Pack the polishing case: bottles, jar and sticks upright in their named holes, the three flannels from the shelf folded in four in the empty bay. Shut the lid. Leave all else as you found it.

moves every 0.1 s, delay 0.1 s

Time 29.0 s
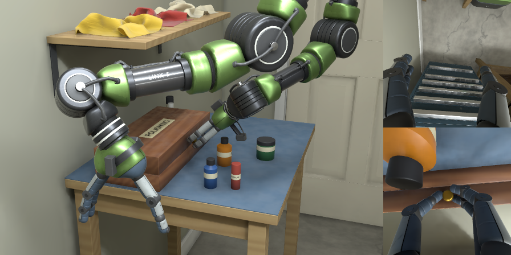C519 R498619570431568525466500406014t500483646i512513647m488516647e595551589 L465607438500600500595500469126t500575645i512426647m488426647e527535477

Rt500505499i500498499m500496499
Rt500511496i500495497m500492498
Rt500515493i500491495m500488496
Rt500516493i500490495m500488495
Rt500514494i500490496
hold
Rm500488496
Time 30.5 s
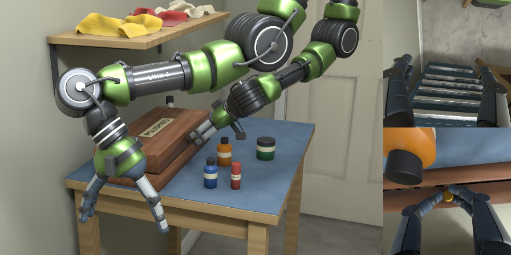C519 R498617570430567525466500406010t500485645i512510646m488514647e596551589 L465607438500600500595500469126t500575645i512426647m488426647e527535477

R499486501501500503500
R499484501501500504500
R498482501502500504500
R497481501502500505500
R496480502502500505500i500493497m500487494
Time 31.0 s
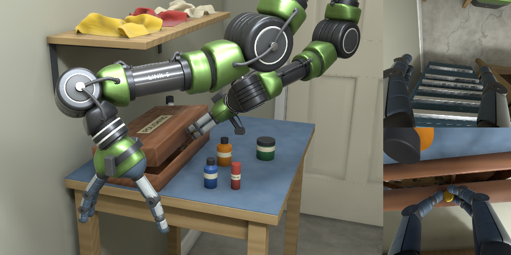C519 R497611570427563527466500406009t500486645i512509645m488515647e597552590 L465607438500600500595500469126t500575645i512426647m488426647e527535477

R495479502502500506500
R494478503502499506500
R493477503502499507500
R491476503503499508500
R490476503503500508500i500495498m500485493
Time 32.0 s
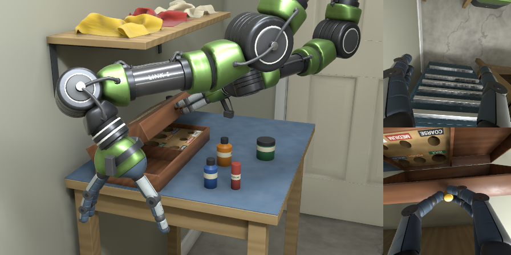C519 R488594574417547531466500406009t500486645i512507644m488515647e597552590 L465607438500600500595500469126t500575645i512426647m488426647e527535476

R496493502
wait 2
R500499500
hold
R498497501501499502500
R493492503502499504500
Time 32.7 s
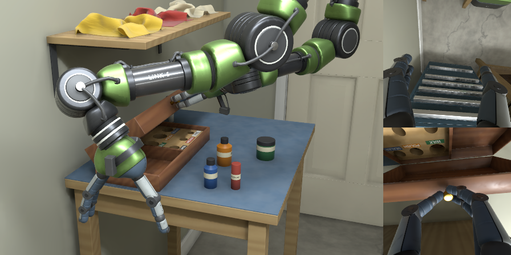C519 R487592574416544531466500406008t500486645i512507645m488515647e597552590 L465607438500600500595500469126t500575645i512426647m488426647e527535476

R488487505502500506500
R483483506502500508500
R480482508503500509500
R477482509503500509500i500499500m500484493
R476484509504500509500
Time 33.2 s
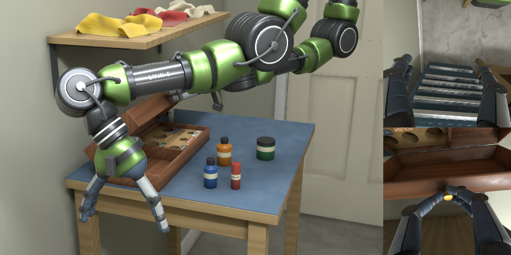C519 R480585576412535532466500406008t500486645i512506644m488515647e594551590 L465607438500600500595500469126t500575645i512426647m488426647e527535476

R475485509504500510500
R475486510503500509500
R474487510503500509500
R473489510502499508500
R473490510502499506500
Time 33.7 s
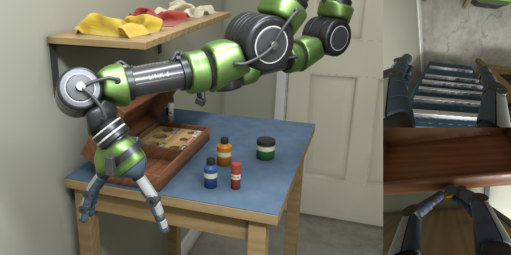C519 R470579580408522534465500406008t500486644i512506645m488515647e587549588 L465607438500600500595500469126t500575645i512426647m488426647e527535476

R473492510502499505500
R472494510502500505500
R473496510502500505500t500511496i500495498m500488495
R474496511501500505500t500504499i500495498m500498500
R478497511501500504500t500504499i500494498m500498500
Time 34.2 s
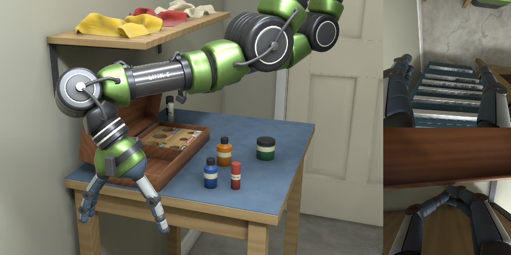C519 R457576584407513534466500406000t500496641i512505644m488504642e577545585 L465607438500600500595500469126t500575645i512426647m488426647e527535476

R484498509t500496505i500500503m500503504
hold
R498499502t500498503m500500502
Ri500499499m500501500
R501499501t500507497i500494497m500495498
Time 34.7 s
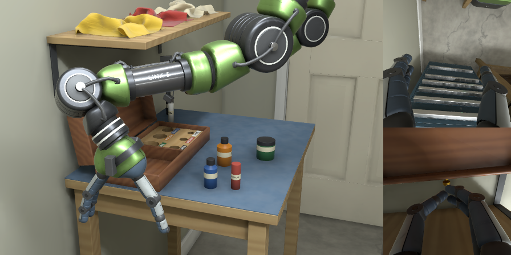C519 R451575587407510534466500406000t500493645i512505647m488506646e573542585 L465607438500600500595500469126t500575645i512426647m488426647e527535477

R505499501
R515501500498500497500t500488502i500513503m500513503
R528503500497499494500t500466505i500540504m500533505
R541504499495499491500t500452502i500546502m500548502
R551505499494499489500i500542497m500537499
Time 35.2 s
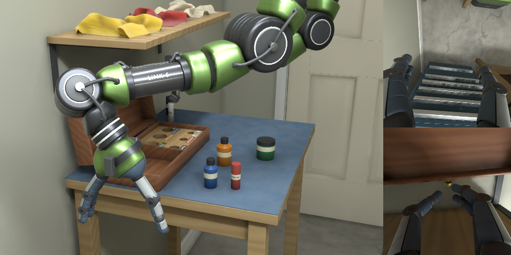C519 R459577586407517533466499406051t500465649i512534650m488533650e581547588 L465607438500600500595500469126t500575645i512426647m488426647e527535477

R555506499494499488500t500476496i500524496m500525496
R555507500494499486500
R552508502493499484500
R548509504492499482500
R540510505492500481500t500499500i500501500m500501500
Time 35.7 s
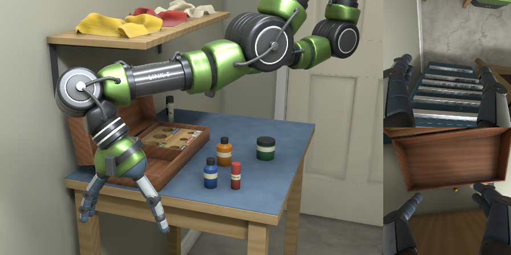C519 R482581587413540529468497405099t500442645i512558646m488557646e600553596 L465607438500600500595500469126t500575645i512426647m488426647e527535476

R533510507493500481500
R528510508493500481500
R525510508493500480500
R524510508493500480500
R523510509493500480500
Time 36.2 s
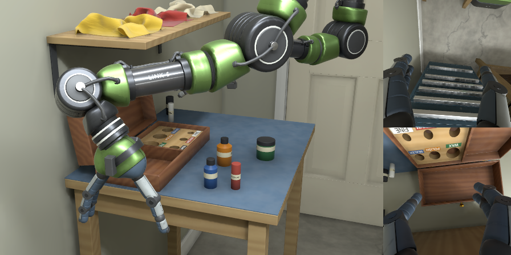C519 R494586590429567523467497406100t500441645i512558646m488558646e605554599 L465607438500600500595500469126t500575645i512426647m488426647e527535476

R523511509493500480500
R523511509494500480500
R523511508494500480500
R523510508493500480500
R521509508493500481500
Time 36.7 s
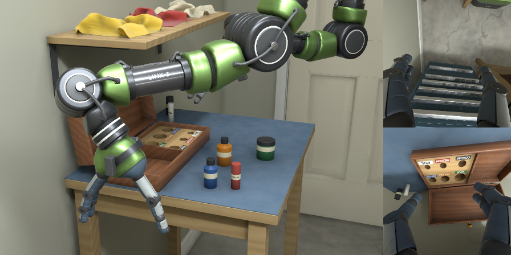C519 R504592593452587515466498406100t500441645i512558646m488558646e605554600 L465607438500600500595500469126t500575645i512426647m488426647e527535476

R519508507494500483500
R516507506496500487500
R513505505497500490500
R508503503
hold
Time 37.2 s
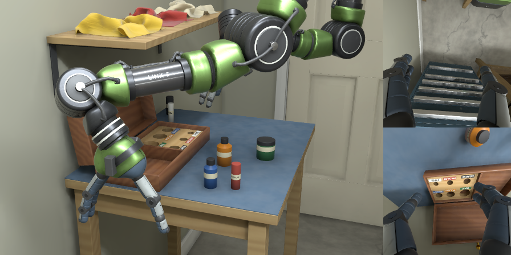C519 R511595595470595510466499406100t500441645i512558646m488558646e603554600 L465607438500600500595500469126t500575645i512426647m488426647e527535476

hold
hold
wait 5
R505503495500497501500t500505500i500494500m500495500
R508507488500492502500t500512500i500487500m500488500
R512511481500487504500t500512500i500487500m500488500
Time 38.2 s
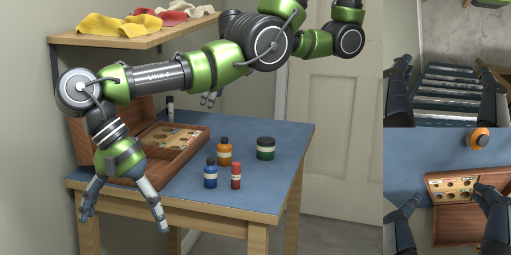C519 R512596594469595509469499405090t500446645i512553646m488553646e605554600 L465607438500600500595500469126t500575645i512426647m488426647e527535476

R515513476501484505500t500503500i500498500m500498500
R517515473501482506500t500513500i500490500m500490500
R518515472501481506500t500503500i500498500m500498500
R517515472500481506500t500514499i500489500m500489500
R517515472500481506500t500498500i500501500m500499500
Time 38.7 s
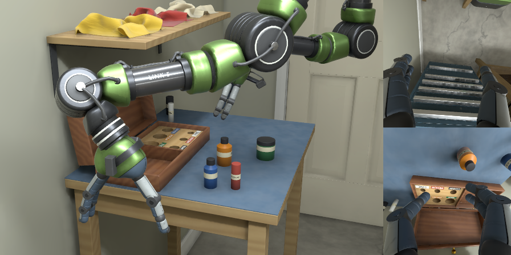C519 R518602582460592501495499400066t500459645i512542647m488543647e616554604 L465607438500600500595500469126t500575645i512426647m488426647e527535476

R516515474500482506500t500497500i500501500
R515514476500484505500
R513511480500487504500m500502500
R510508485500490503500
R507505491500493502500
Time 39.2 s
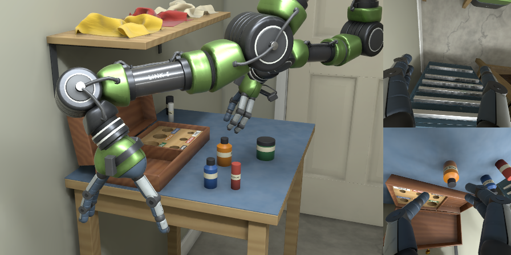C519 R524608572455589492518500402069t500456645i512543647m488543647e622554609 L465607438500600500595500469126t500575645i512426647m488426647e527535476

hold
hold
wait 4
R500499501
hold
hold
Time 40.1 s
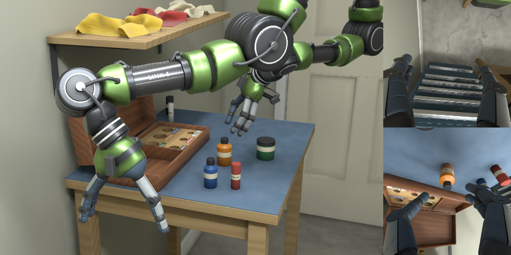C519 R524608571455589490521500402070t500456645i512543647m488543647e623554610 L465607438500600500595500469126t500575645i512426647m488426647e527535476

hold
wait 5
R499506500t500503500i500497500m500497500
R497514499t500505500i500495500m500495500
R495522499t500505500i500495500m500495500
R494527499i500497500m500497500
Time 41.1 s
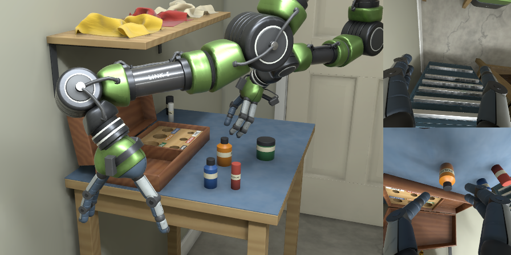C519 R523611570454589490521500402063t500459645i512540647m488540647e622554609 L465607438500600500595500469126t500575645i512426647m488426647e527535476

R493529499t500511498i500492499m500492499
R493527499t500503500i500497500m500497500
R494522499t500499500i500501500m500501500
R496517500m500503501
R499510500i500502500m500502500
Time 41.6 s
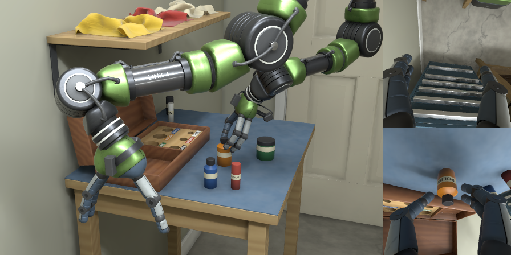C519 R520623569455589490521500402055t500464645i512536646m488536646e618554606 L465607438500600500595500469126t500575645i512426647m488426647e527535476

R500504500
hold
hold
Rt500504500i500496500m500496500
Rt500505500i500495500m500495500
Rm500495500
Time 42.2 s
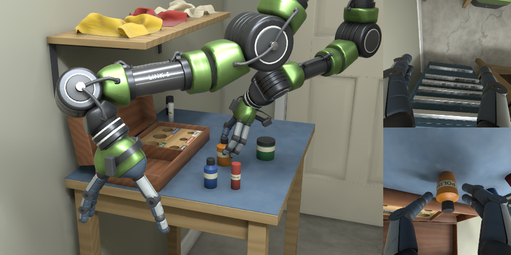C519 R519624569455589490521500402052t500465645i512534646m488534647e617554606 L465607438500600500595500469126t500575645i512426647m488426647e527535476

Rt500505500i500495500m500495500
R501500501t500504500i500495500m500495500
Rt500504500i500495500m500495500
Rt500504500i500495500m500495500
Rt500504500i500495500m500495500
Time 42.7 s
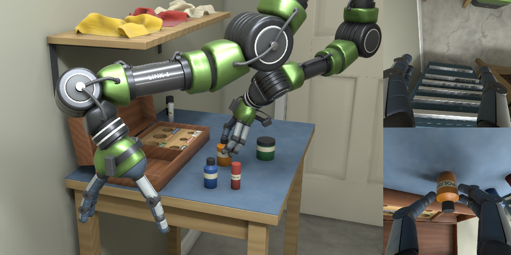C519 R519625569455589490521500402039t500471645i512527646m488528647e617554606 L465607438500600500595500469126t500575645i512426647m488426647e527535476

Rt500499500i500495500m500499500
Rt500502500i500499500m500498500
Rt500508498i500496499m500495499
Rt500514497i500493498m500491498
Rt500514496i500491497m500490497
Ri500489497m500489497
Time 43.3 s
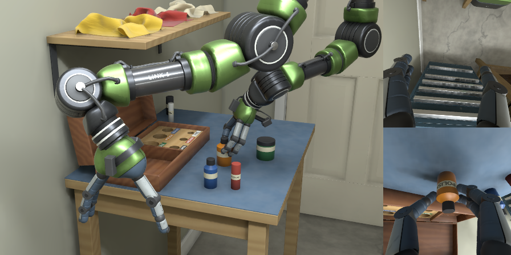C519 R519625569455589490521500402035t500474645i512525646m488526647e617554606 L465607438500600500595500469126t500575645i512426647m488426647e527535476

Rm500488497
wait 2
R500489501
R500478502
R499465503
R496459505
R487464512
R477475520
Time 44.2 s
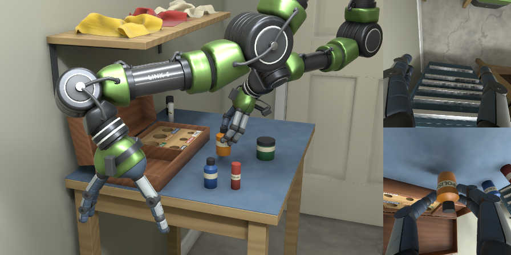C519 R518613571454589490521500402035t500474645i512525646m488526647e619554606 L465607438500600500595500469126t500575645i512426647m488426647e527535476

R469487527
R465495531
R464499533
R463500533
R463500532
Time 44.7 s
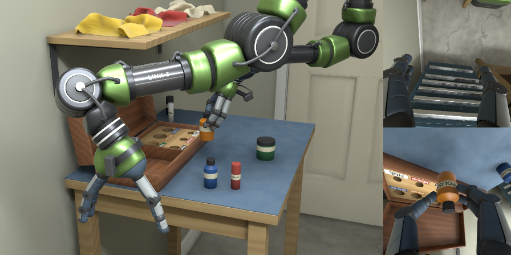C519 R503609582455589490521500402035t500474645i512525646m488526647e612554602 L465607438500600500595500469126t500575645i512426647m488426647e527535476

R463500532
R463501531
R463503531
R463505530
R463506529
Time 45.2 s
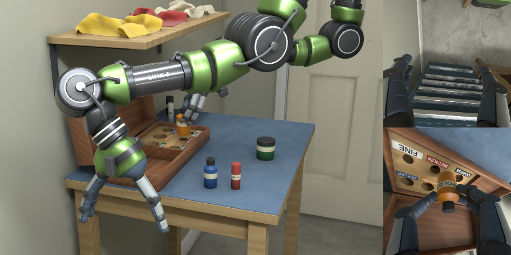C519 R487610595455589490521500402035t500474645i512525646m488526647e599553601 L465607438500600500595500469126t500575645i512426647m488426647e527535476

R465506527
R468507525
R476509519
R485510513
R493507507
